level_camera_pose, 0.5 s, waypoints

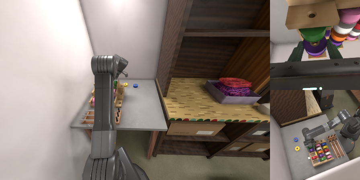R -231 469 764, -58 82 1, -3 0 -100, 55. Base. Camera 619, 0 60 80, 100 0 0
R442617441442582501497500400055 B500500500

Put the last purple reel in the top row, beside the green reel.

R442622441443582501497500400070 B501500500
